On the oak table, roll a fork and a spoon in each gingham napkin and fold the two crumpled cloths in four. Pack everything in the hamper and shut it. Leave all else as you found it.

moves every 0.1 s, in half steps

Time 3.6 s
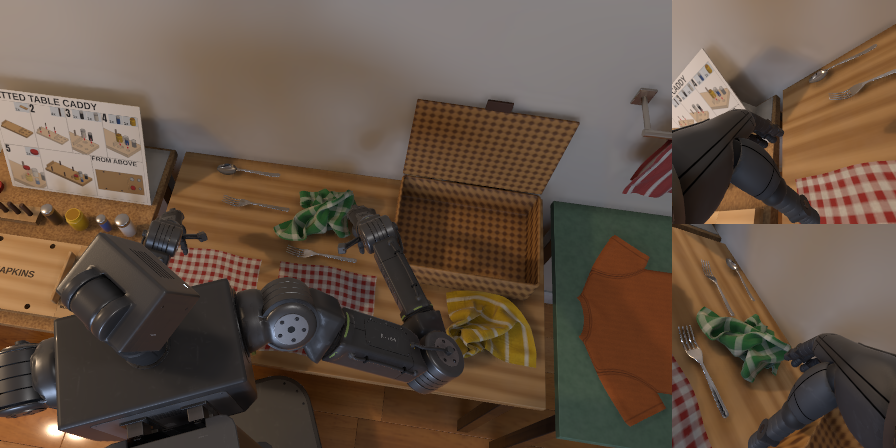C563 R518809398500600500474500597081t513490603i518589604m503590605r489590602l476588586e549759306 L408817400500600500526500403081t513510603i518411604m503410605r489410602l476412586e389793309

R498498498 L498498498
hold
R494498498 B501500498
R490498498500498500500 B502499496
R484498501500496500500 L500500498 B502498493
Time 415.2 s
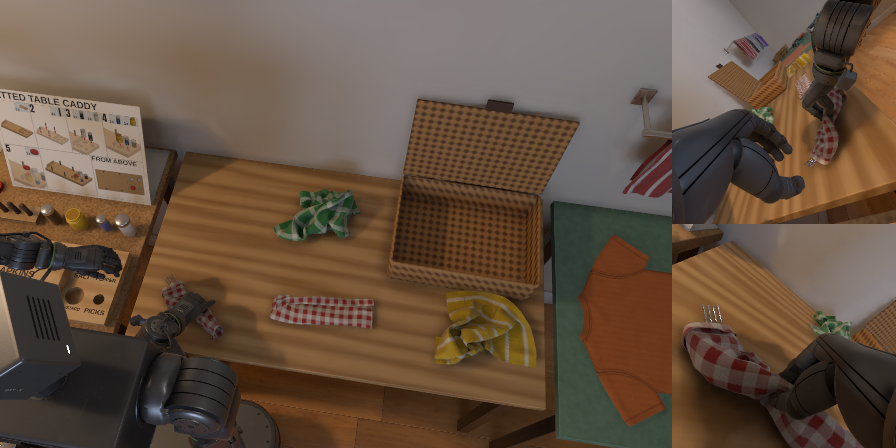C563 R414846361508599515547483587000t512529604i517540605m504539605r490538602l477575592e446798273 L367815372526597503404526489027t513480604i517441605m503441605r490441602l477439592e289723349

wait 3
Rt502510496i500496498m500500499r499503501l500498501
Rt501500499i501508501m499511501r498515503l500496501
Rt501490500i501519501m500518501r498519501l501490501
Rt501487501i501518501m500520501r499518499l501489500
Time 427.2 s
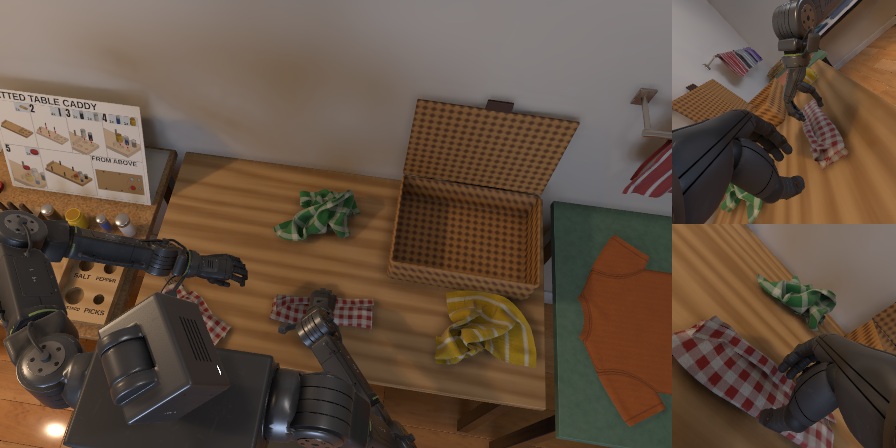C563 R494838357500600500510500600045t513511605i518568606m503568606r489568602l477570592e532791269 L443820368531595501405531497027t513480604i517441605m503441605r490441602l477439592e353736356

hold
hold
hold
R500504498
R500510496
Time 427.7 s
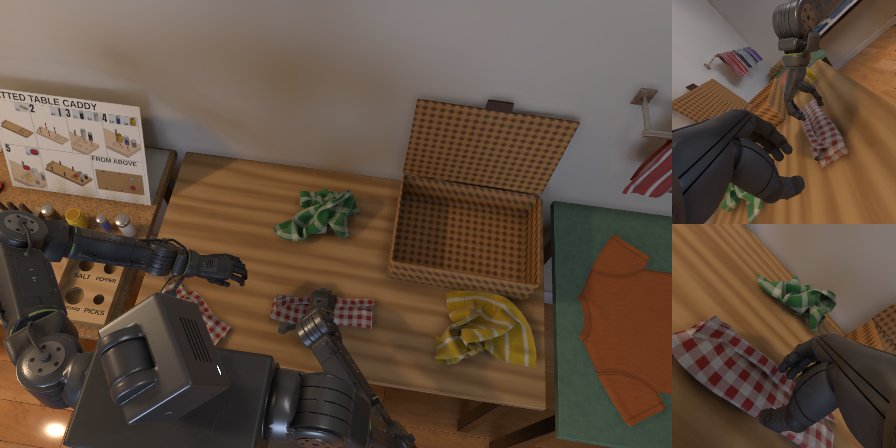C563 R494839357500600500509500600045t513511605i518568606m503568606r489568602l477570592e532791269 L442820369531595501405531497027t513480604i517441605m503441605r490441602l477439592e353736356

R500516496
R498522494
R498526494
R500526494
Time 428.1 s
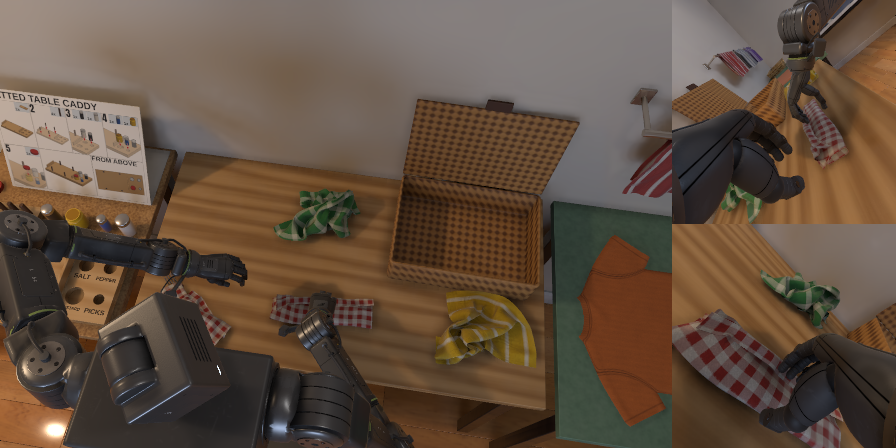C563 R494842356500600500509500600045t513511605i518568606m503568606r489568602l477570592e531791268 L443820369531595501405531497027t513480604i517441605m503441605r490441602l477439592e353736356

R500526496
R500524498
R500520498
R500514498
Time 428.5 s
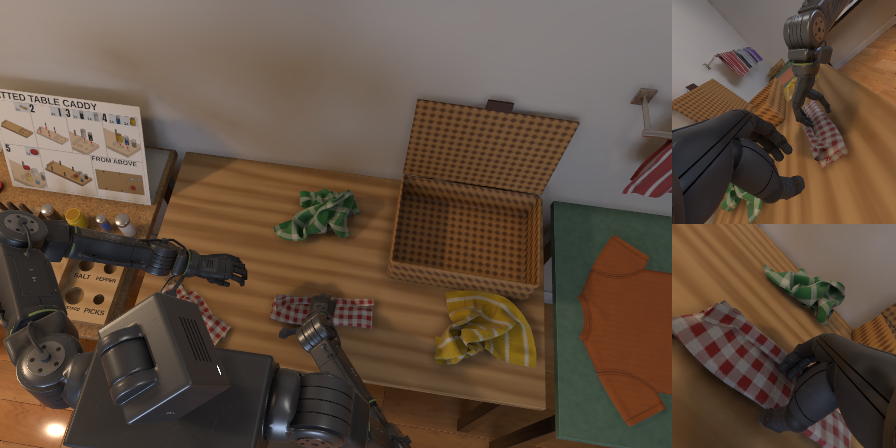C563 R493846356500600500509500600045t513511605i518568606m503568606r489568602l477570592e530791268 L443820369531595501405531497027t513480604i517441605m503441605r490441602l477439592e353736356

R500508498
hold
hold
hold
R500502500t500498500i500502500m500502500r500502500l500502500
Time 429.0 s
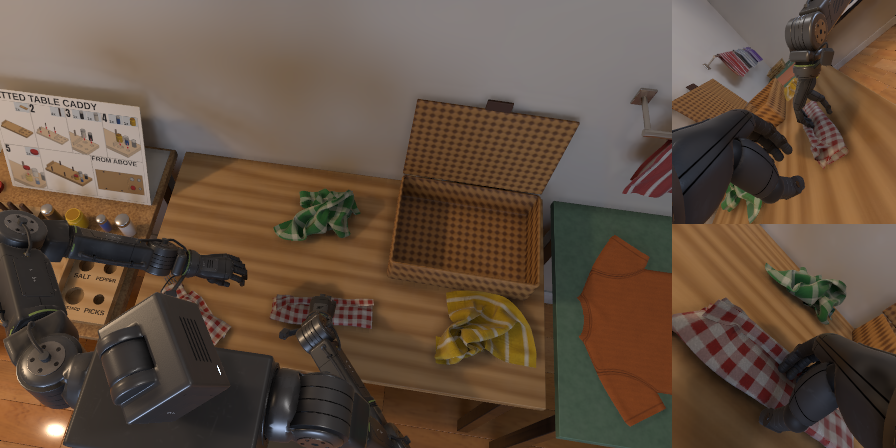C563 R493847356500600500509500600045t513511605i518568606m503568606r489568602l477570592e530792268 L442820369531595501405531497027t513480604i517441605m503441605r490441602l477439592e353736356

R500502504t500492500i500508500m500507500r500508500l500506499
R500504506t500487500i500513500m500513500r500513500l501509498
R500504506t500483500i500515500m500516500r500514500l500512496
R500504504t500486499i500513499m500514499r500513500l500510496
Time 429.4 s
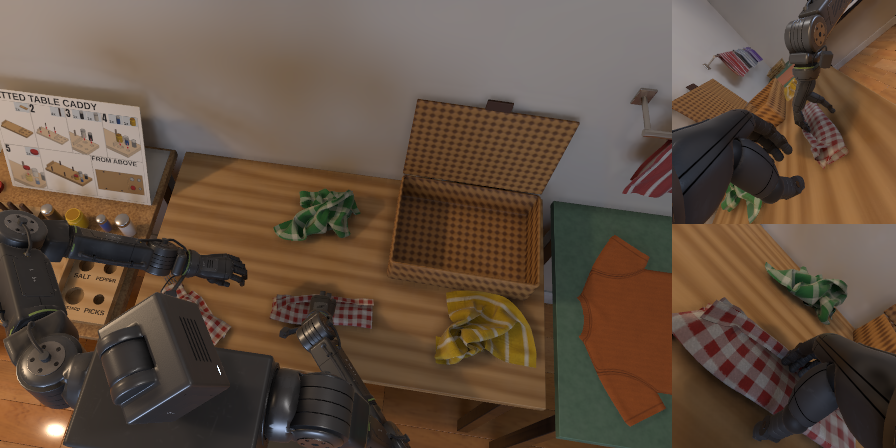C563 R494848357500600500509500600074t513496604i518583606m503583606r489582602l477581589e530792269 L442820369531595501405531497027t513480604i517441605m503441605r490441602l477439592e353736356

R500504504l500508496
R502504506l500504498
R502502506m500501500
R502500508
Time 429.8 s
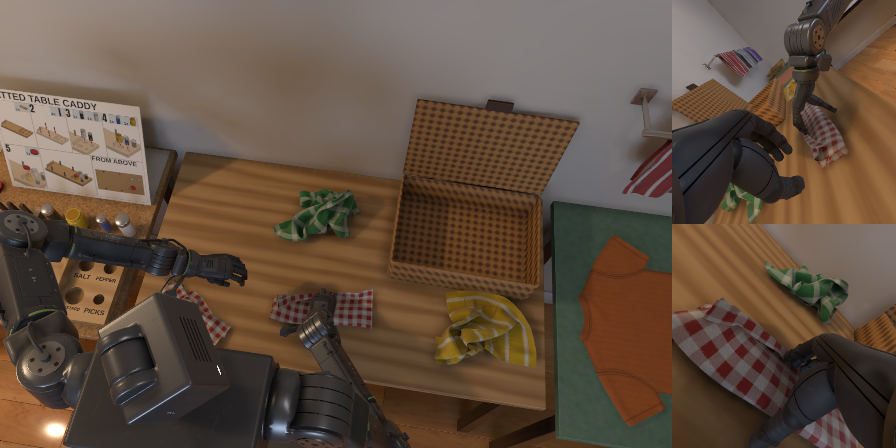C563 R494848358500600500509500600081t512491604i518588605m503589605r489588602l477587586e529792270 L442820369531595501405531497027t513480604i517441605m503441605r490441602l477439592e353736356

R500500508
R500500508
R500500508
R500500506
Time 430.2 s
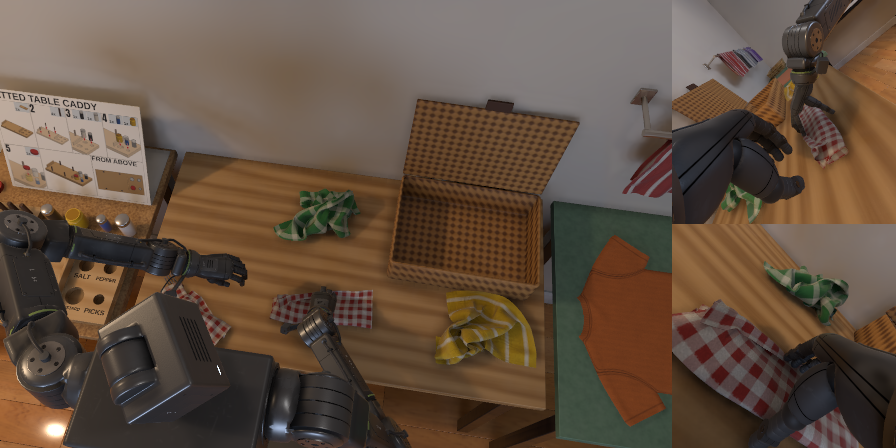C563 R494849360500600500509500600081t512490604i518588605m503588605r489588602l477587586e529792271 L442820369531595501405531497027t513480604i517441605m503441605r490441602l477439592e353736356

R500500506
R500500506
R500500506
R500498504
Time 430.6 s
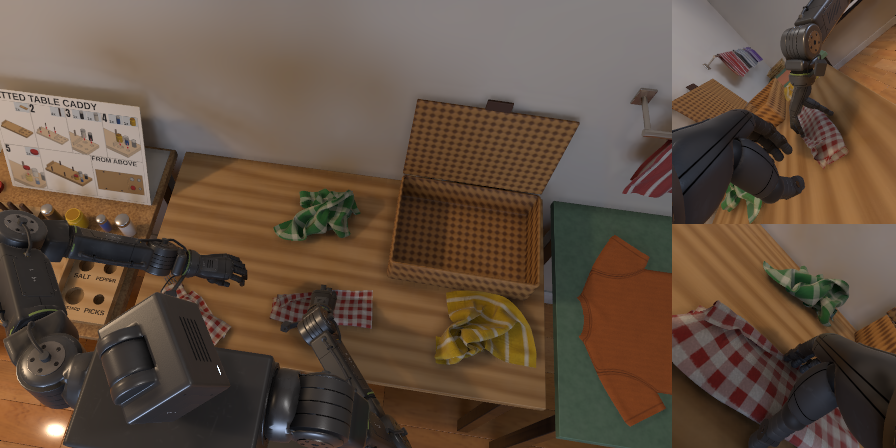C563 R494849361500600500509500600081t512490604i518588605m503588605r489588602l477587586e529793272 L442820369531595501405531497027t513480604i517441605m503441605r490441602l477439592e353736356

R500498502
hold
hold
hold
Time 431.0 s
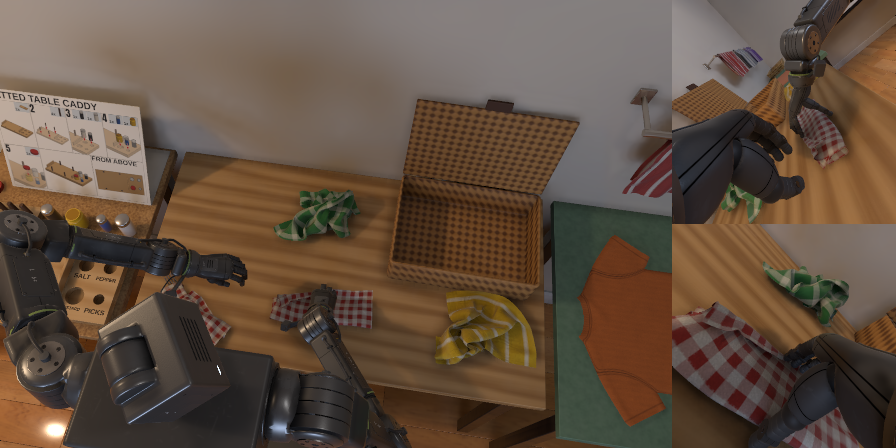C563 R494849361500600500509500600081t512490604i518588605m503588605r489588602l477587586e529793273 L442820369531595501405531497027t513480604i517441605m503441605r490441602l477439592e353736356

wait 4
R498498500496500500500
R496494502490500500500
R492492506484500503500
R488490509478500503500
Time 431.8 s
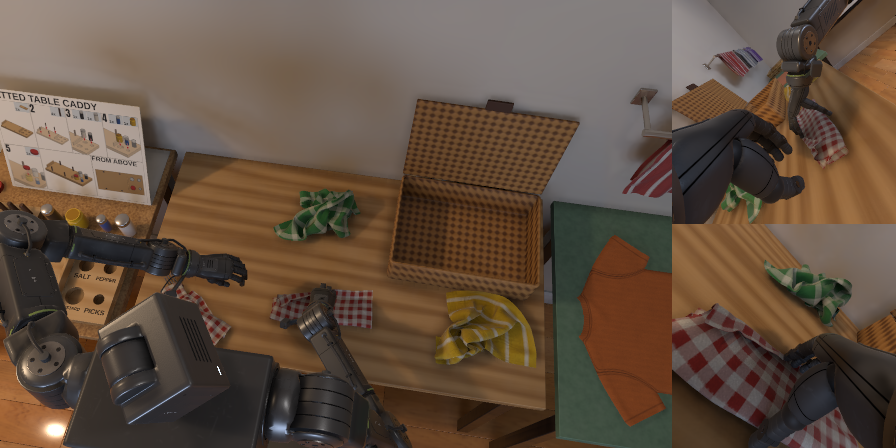C563 R493848362500600496510504599081t512490604i518588605m503588605r489588602l477587586e528793275 L443820369531595501405531497027t513480604i517441605m503441605r490441602l477439592e353736356

R486490511476500503500
R486488511474500503500e494502552
R484490511478500501500
R480490511482500501500
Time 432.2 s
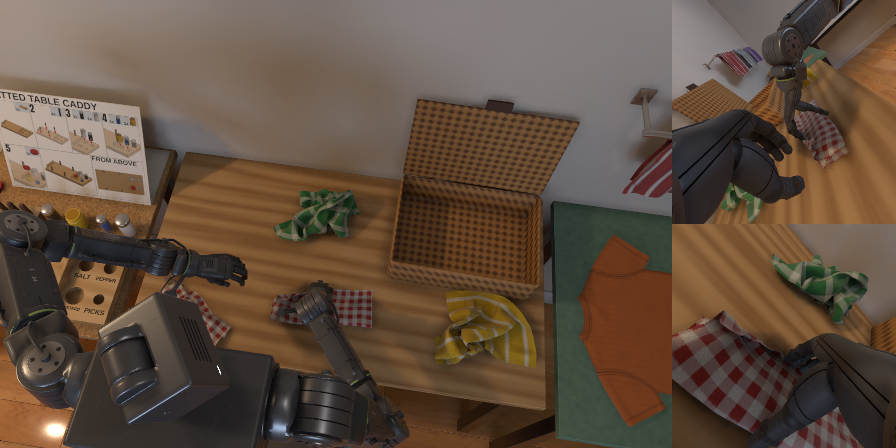C563 R491847363498598483510517598081t512490604i518588605m503588605r489588602l477587586e527793282 L442820369531595501405531497027t513480604i517441605m503441605r490441602l477439592e353736356

R472492509
R468496509
R464498510
R464498510
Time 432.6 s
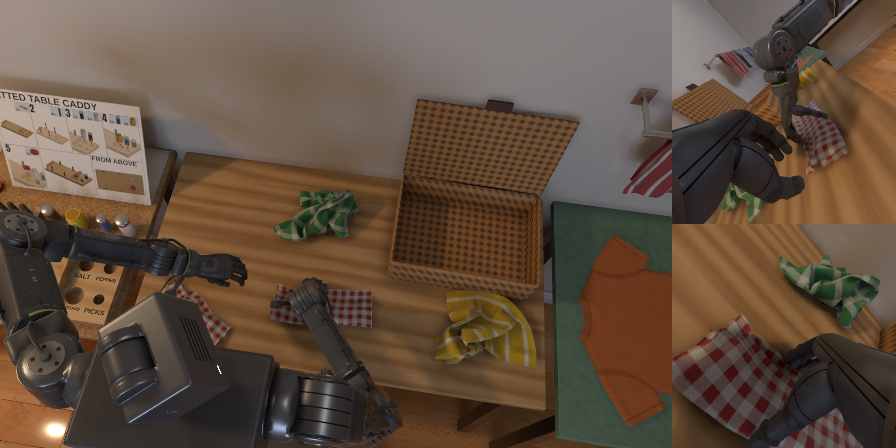C563 R487846365498598478509522597081t512490604i518588605m503588605r489588602l477587586e524794286 L442820369531595501405531497027t513480604i517441605m503441605r490441602l477439592e353736356

R462498510
R462498510
R462498510
R464496510
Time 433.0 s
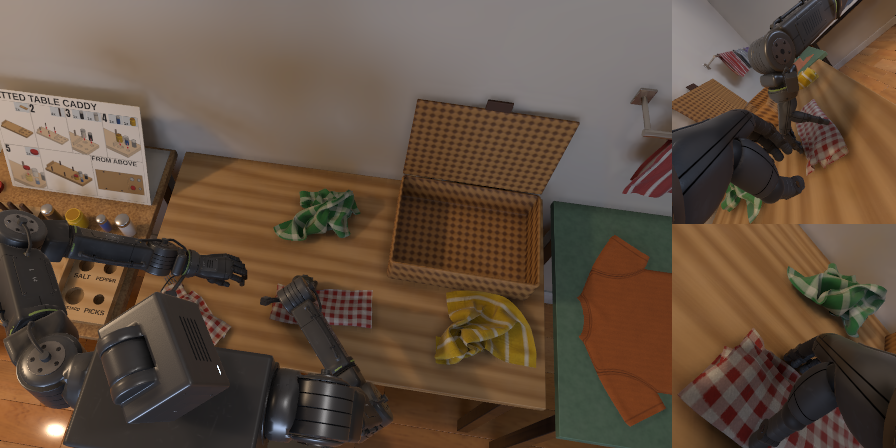C563 R481846367498598478509522597081t512490604i518588605m503588605r489588602l477587586e519795289 L442820369531595501405531497027t513480604i517441605m503441605r490441602l477439592e353736356

R466496508
R468498507
R474498507
R480498505
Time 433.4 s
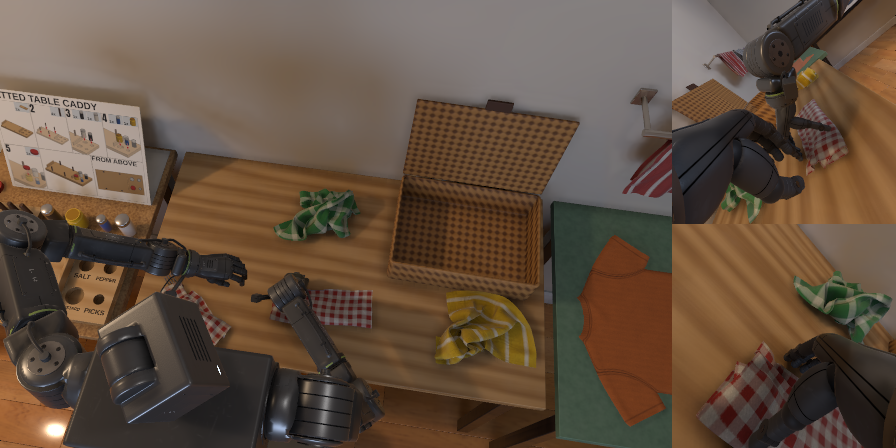C563 R475846368498598478509522597081t512490604i518588605m503588605r489588602l477587586e515796291 L442820369531595501405531497027t513480604i517441605m503441605r490441602l477439592e353736356

R486498503
hold
hold
hold
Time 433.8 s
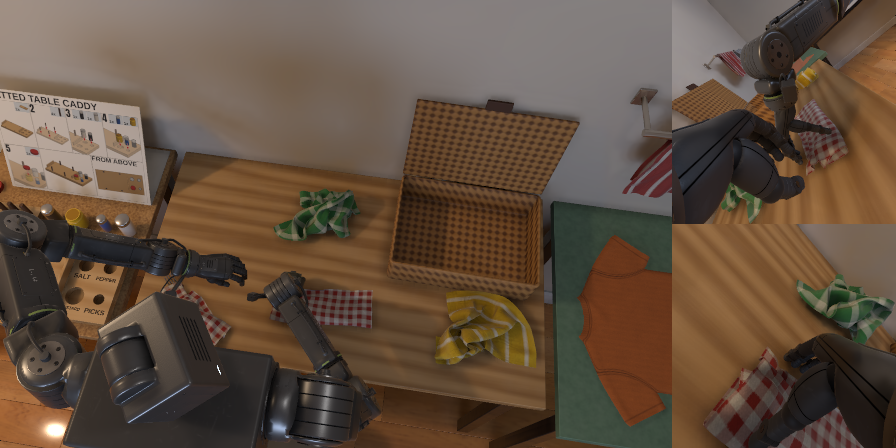C563 R474845369498598478509522597081t512490604i518588605m503588605r489588602l477587586e514796292 L442820369531595501405531497027t513480604i517441605m503441605r490441602l477439592e353736356

hold
R506490500t500509501i500495501m500494500r500495500l500496502
R512478499t500514501i500489501m500489500r500489500l500492504
R520468499t500514500i500488500m500488500r500488500l500492504
R528464495502500500500t500510500i500490500m500488500r500489500l500493503
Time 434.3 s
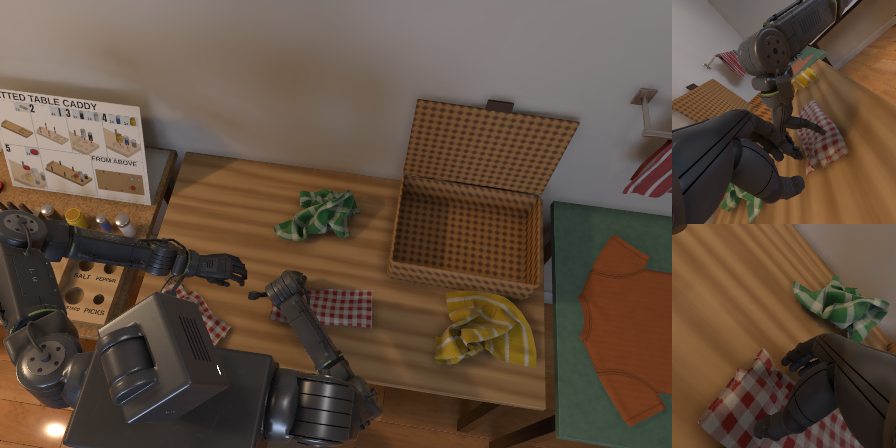C563 R475843369498598478509522597063t513503605i518578606m503579605r489579602l476581590e515796292 L442820369531595501405531497027t513480604i517441605m503441605r490441602l477439592e353736356

R535472484508498500500t500504500i500497500m500495500r500495500l500494502
R543484474512500499500t500502500i500496500m500495500r500496500
R547494466516500499500t500506500i500498500m500501500l500497501
R548500464518500499500t500501500i500500499m500498500e552488446
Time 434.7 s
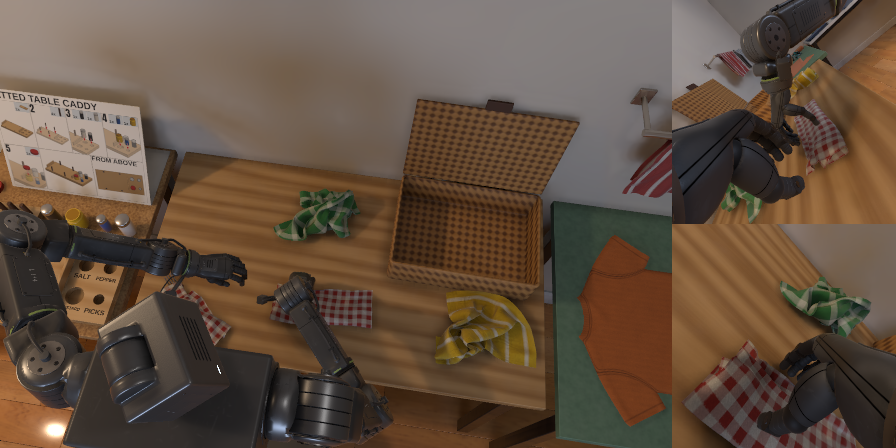C563 R481840366498599483509517598052t513508605i517572606m503572605r489573602l477575592e521795286 L442820369531595501405531497027t513480604i517441605m503441605r490441602l477439592e353736356

R548502462518500499500t500502500i500500499
R546504464518500497500t500498500i500499500
R545504466516500497500
R541502468516500497500
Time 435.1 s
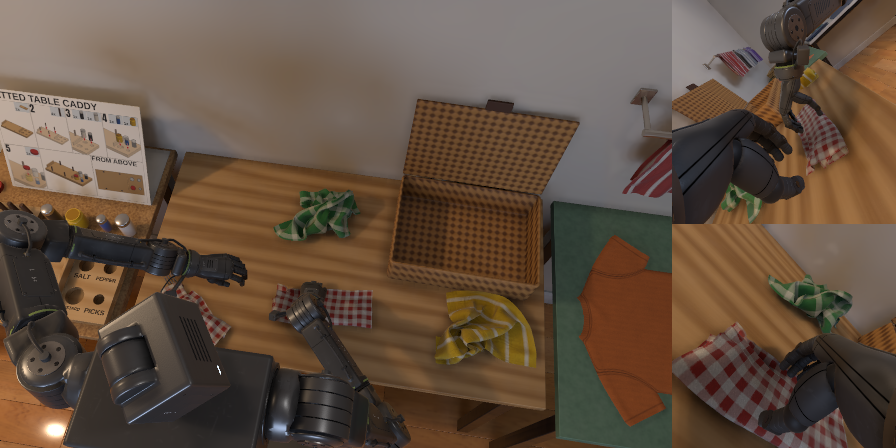C563 R488840361499600493509507599050t513508605i517572605m503571605r489572602l477574592e529793277 L443820369531595501405531497027t513480604i517441605m503441605r490441602l477439592e353736356

R535502472514500499500
R527502477510500500500
hold
R508500492
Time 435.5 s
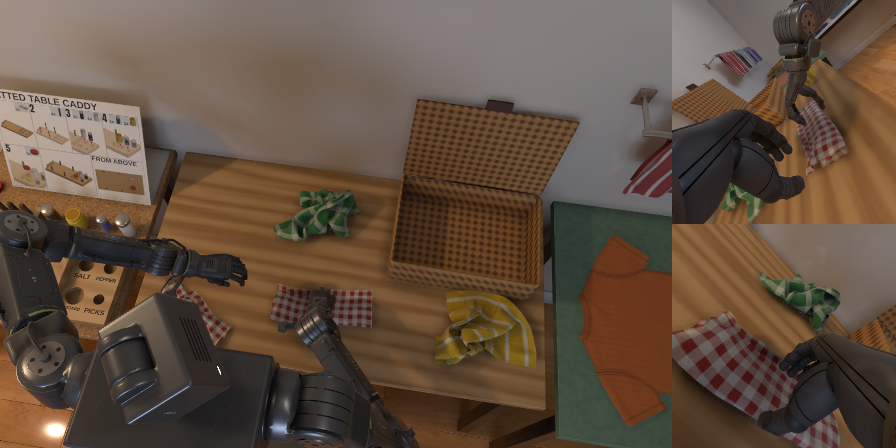C563 R493841358500600499509501600051t513508605i517571605m503571605r489572602l477574592e533791271 L443820369531595501405531497027t513480604i517441605m503441605r490441602l477439592e353736356

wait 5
R502500498
hold
hold
hold
R500504498
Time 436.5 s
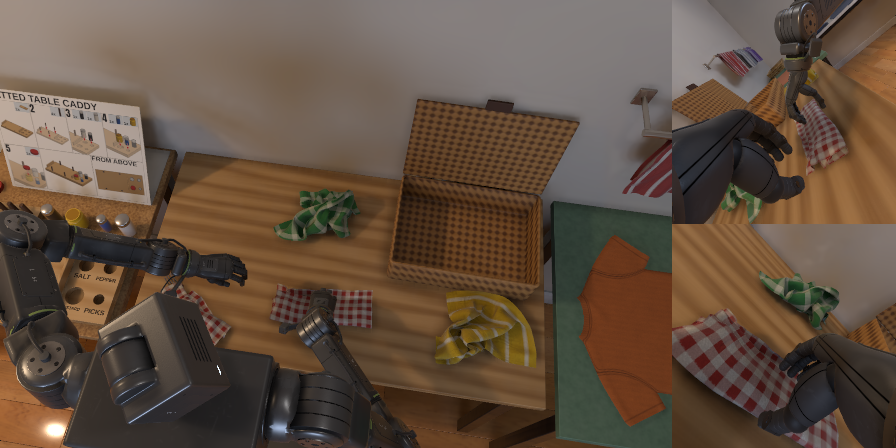C563 R494841357500600500509500600051t513508605i517571605m503571605r489572602l477574592e533790270 L443820369531595501405531497027t513480604i517441605m503441605r490441602l477439592e353736356

R498510498
R498518498
R498522498
R498524498
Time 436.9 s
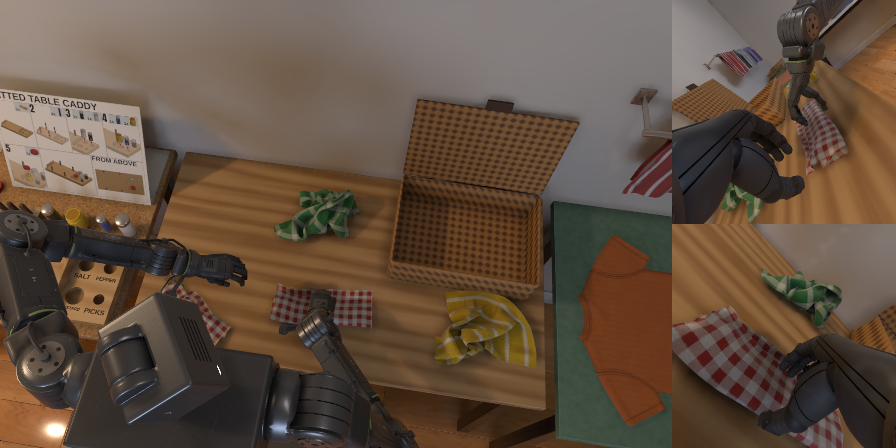C563 R494843357500600499509501600051t513508605i517571605m503571605r489572602l477574592e532791270 L442820369531595501405531497027t513480604i517441605m503441605r490441602l477439592e353736356

R496524498
R496524498
R496522500
R498518500
